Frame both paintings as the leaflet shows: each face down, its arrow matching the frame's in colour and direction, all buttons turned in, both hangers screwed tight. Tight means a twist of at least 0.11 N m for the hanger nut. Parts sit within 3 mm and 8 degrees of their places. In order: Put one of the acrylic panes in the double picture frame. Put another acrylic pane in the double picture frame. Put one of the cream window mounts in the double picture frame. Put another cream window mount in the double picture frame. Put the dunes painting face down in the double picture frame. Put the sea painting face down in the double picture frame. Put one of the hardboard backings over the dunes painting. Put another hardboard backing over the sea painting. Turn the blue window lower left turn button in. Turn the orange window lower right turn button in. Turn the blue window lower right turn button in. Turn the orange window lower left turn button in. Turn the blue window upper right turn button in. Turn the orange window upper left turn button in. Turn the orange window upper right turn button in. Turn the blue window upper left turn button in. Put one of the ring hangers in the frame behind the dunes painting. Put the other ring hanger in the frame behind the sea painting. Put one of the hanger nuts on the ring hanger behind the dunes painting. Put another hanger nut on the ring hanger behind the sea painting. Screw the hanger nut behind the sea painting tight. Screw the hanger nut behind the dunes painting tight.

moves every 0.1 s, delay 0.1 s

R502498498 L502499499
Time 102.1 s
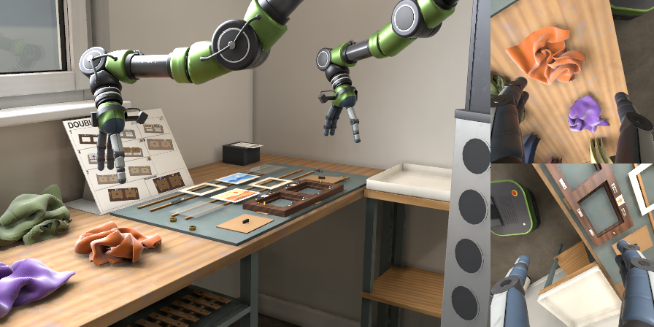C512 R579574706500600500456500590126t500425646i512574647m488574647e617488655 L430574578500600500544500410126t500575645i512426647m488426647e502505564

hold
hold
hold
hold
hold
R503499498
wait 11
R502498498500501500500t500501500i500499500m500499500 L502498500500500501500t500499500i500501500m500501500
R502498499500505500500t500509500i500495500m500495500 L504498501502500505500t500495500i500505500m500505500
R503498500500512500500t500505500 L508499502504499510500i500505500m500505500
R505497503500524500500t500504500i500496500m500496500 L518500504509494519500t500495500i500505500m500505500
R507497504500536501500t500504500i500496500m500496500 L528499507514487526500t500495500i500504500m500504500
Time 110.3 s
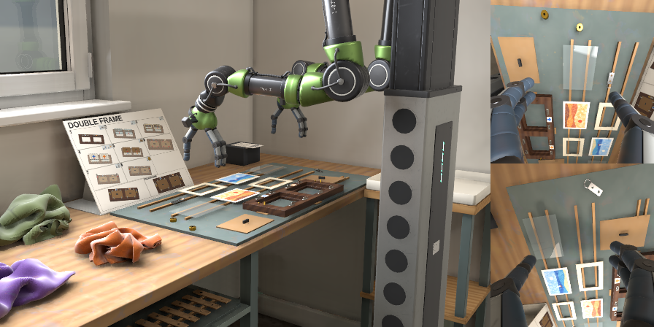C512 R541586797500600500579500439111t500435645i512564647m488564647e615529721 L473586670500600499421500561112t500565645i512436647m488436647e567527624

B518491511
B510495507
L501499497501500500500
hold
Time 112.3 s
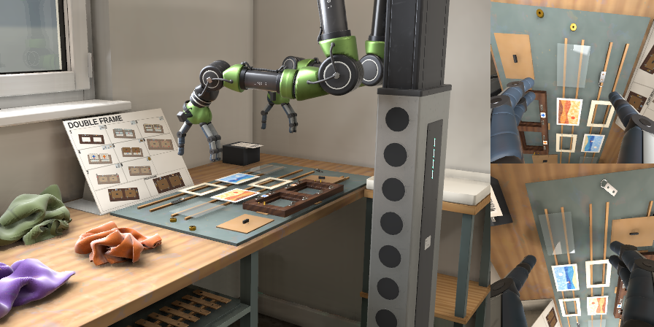C512 R534583802500600500581500442111t500435645i512564647m488564647e609526730 L469583672500600500419500559112t500565645i512436647m488436647e564524631

R496513502 L501504499500512500500
R491527505 L501508499500525500500
R487540508 L501513499500538500500
R483553509 L500517499500551500500
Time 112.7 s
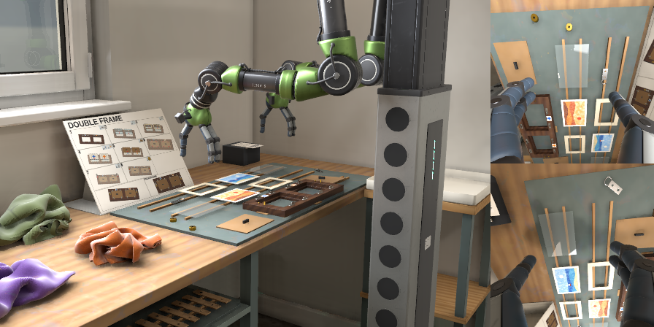C512 R532588803500600500581500442111t500435645i512564647m488564647e608526731 L470584672500600500430501571112t500565645i512436647m488436647e564524632

R481559510 L499519499501560500500
R483556509 L499521499501565500500
R485547508 L499521499502568500500
R490534505 L500521499502568500500
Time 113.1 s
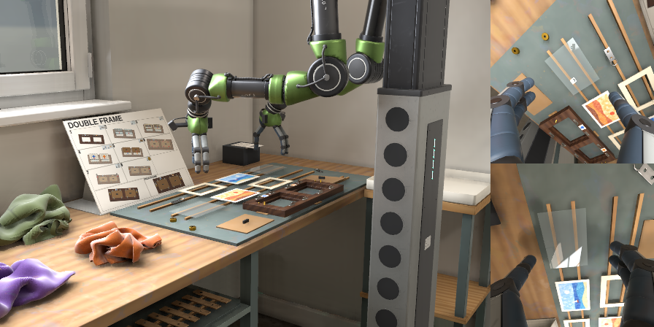C512 R526606806501600500581499442111t500435645i512564647m488564647e601525737 L470591672500600499487501599112t500565645i512436647m488436647e557525636

R494522503 L500521499502568500500
R498512501 L501521499501568500500
L501521499500568500500
L501522499499567504500
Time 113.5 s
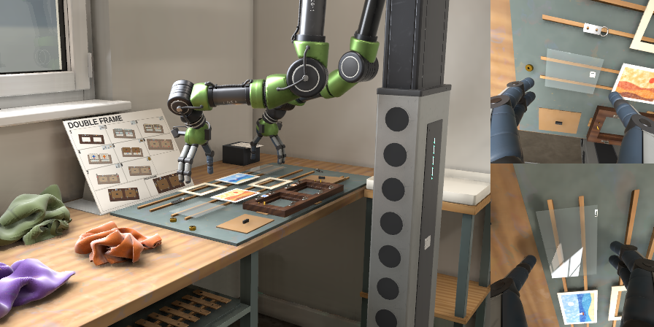C512 R524613807500600500581500442111t500435645i512564647m488564647e596524742 L469598671499600500558501581112t500565645i512436647m488436647e544526639

L502522499499566508500
L503522499499566509500
L502521499499566509500
L502519499498562506500
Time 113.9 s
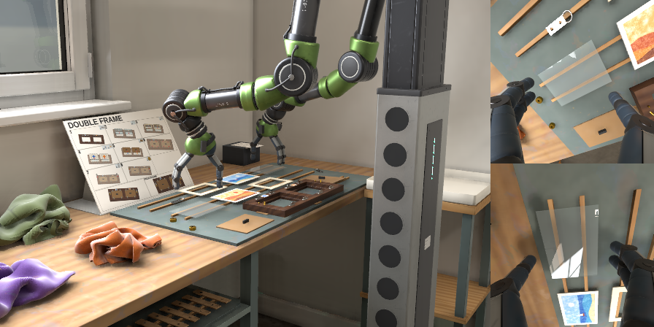C512 R524614807500600500581500442111t500435645i512564647m488564647e596524742 L469606671491600502597508521112t500565645i512436647m488436647e537525641

L502518499496558502500
L501515500495550497500
L500513500494542493500
L500510500495529492500
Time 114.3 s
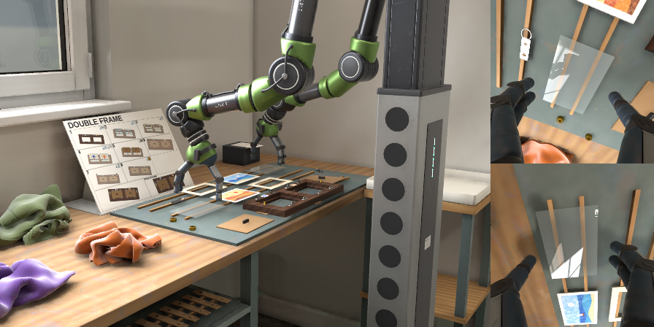C512 R524614807500600500581500442111t500435645i512564647m488564647e596524742 L469611671491600504591510460112t500565645i512436647m488436647e534525643

L500507500496518492500
hold
L500501499498503497500
L501500499499501499500
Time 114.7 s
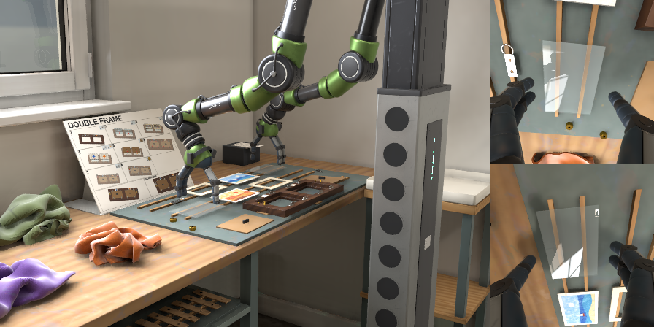C512 R524614807500600500581500442111t500435645i512564647m488564647e596524742 L469614671499600501581501442112t500565645i512436647m488436647e528524647

hold
L501499500
hold
hold
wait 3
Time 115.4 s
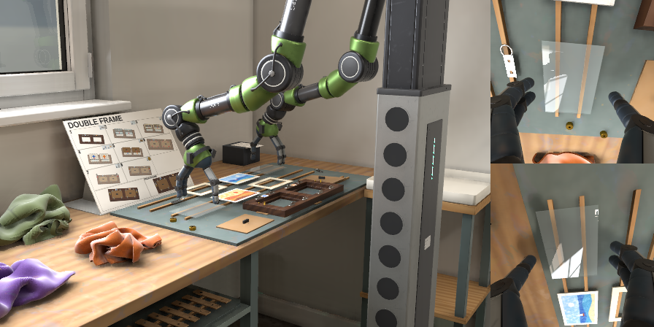C512 R524614807500600500581500442111t500435645i512564647m488564647e596524742 L469614671500600500581500441112t500565645i512436647m488436647e527524647

hold
R500505500 L500506500
R499511501 L499512501500499500500
R498517501 L498518502
R498520501t500505500i500496500m500496500 L498520502t500495500i500504500m500504500
R500519500t500506500i500495500m500495500 L499519501i500505500m500505500
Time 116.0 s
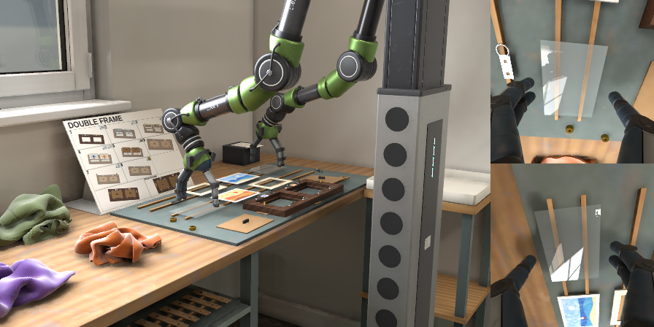C512 R524617808500600500581500442111t500435645i512564647m488564647e594523743 L469617671500600500581500442112t500565645i512436647m488436647e525523648

R500516500i500495500m500495500 L500516500t500495500i500505500m500505500
R501510499t500505500i500495500m500495500 L501510499t500495500i500505500m500505500
Rt500506500i500495500m500495500 Lt500495500i500505500m500505500
Rt500506500i500495500m500495500 Lt500495500i500506500m500506500
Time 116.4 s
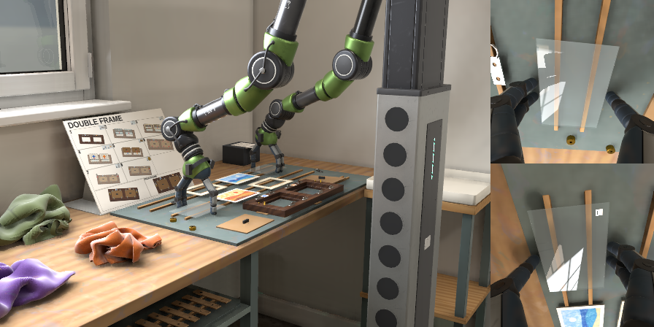C512 R523622808500600500581500442100t500441645i512558646m488558646e592522746 L468622672500600500581500442101t500559645i512441646m488441646e521522650

Rt500501500i500499500m500499500 Lt500499500
Rt500504501i500496501m500496501 Lt500498501i500502501m500502501
Rt500508501i500493501m500493501 Lt500494501i500505501m500505501
Lt500491501i500506501m500506501
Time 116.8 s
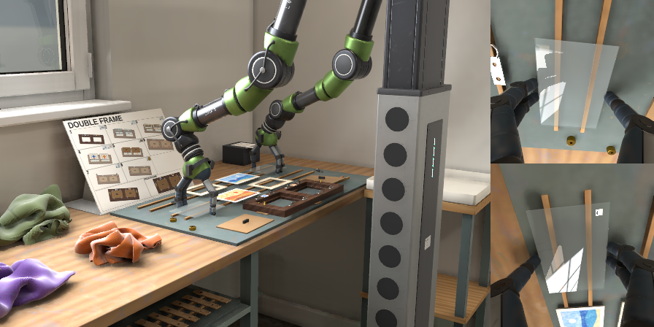C512 R523622808500600500581500442097t500443645i512558646m488558646e591522746 L468623672500600500581501442098t500558645i512443646m488443646e521522650

Ri500492501m500492501
hold
Li500507501m500507501
R501499499 L502501499
R501492499 L502494499
R501484499500498501500 L503486500500502500500
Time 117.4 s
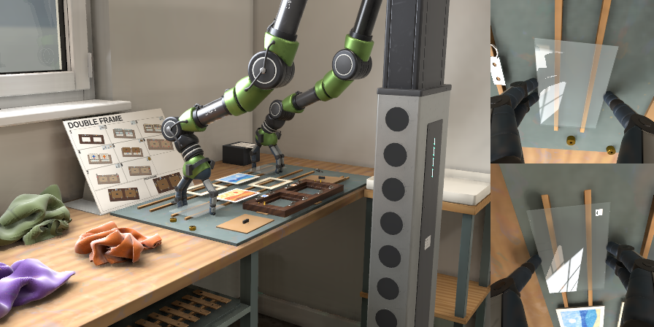C512 R523622808500600500581500442096t500444645i512557646m488557646e591522746 L468622672500600500581500442096t500556645i512443646m488443646e521522650

R503471494500493500500 L507477501501509501500
R506465485499485499500 L514472503501519502500
R511468472498471497500 L524475505502533503500
R515477461497459496500 L532481508503544504500
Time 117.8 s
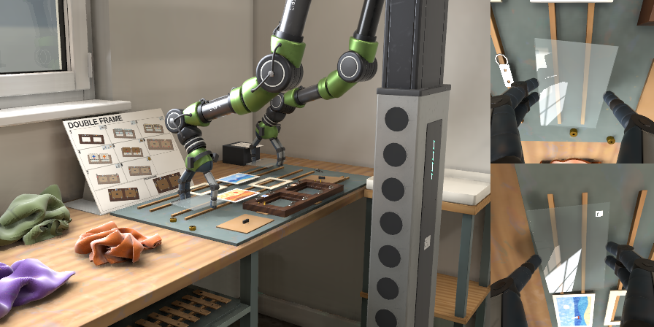C512 R524614805501600500586499450095t500444645i512557646m488557646e596524742 L471616673499600501574502433096t500556645i512443646m488443646e527524648

R518485451496447495500 L539487510503554505500
R519490445496440495500 L542491511504560506500
R520493441495436495500 L543492511504563506500
R521495440495434495500 L544493511504564506500
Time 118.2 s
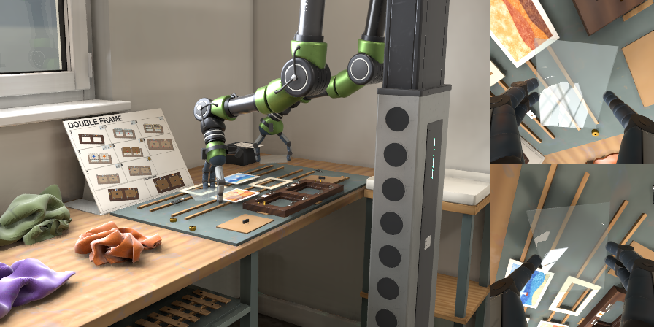C512 R530609790508600499600492504095t500444645i512557646m488557646e602525736 L483612676495600507524508403096t500556645i512443646m488443646e543526641

R522496438494434494500 L544494511504565506500
R522497438494434494500 L544495511504565506500
R522499438494434493500 L544496511505565506500
R522501438494434493500 L544497511505564506500
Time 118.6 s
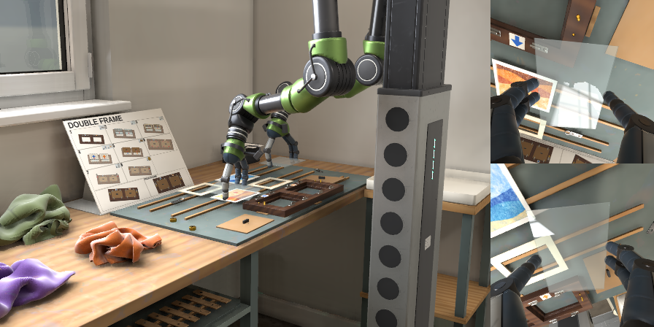C512 R537608771514599503571488569095t500444645i512557646m488557646e606526731 L496610680497599514454511412096t500556645i512443646m488443646e556525626

R523502438494434493500 L543498511505564506500
R523503438494434493500 L543499511505565506500
R524505439495434493500 L543500512505564506500
R524506439495435493500 L543501512506563506500
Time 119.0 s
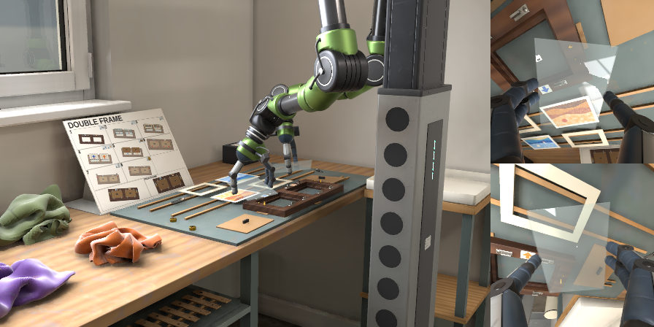C512 R544609752517598509506489599095t500444645i512557646m488557646e609526729 L510610684503598519407509465096t500556645i512443646m488443646e561521611

R523507442496439493500 L541502512505560505500
R521508447496444494500 L538503511505555505500
R519509454497451496500 L532505510505547504500
R517509461497459498500 L527507508504539503500
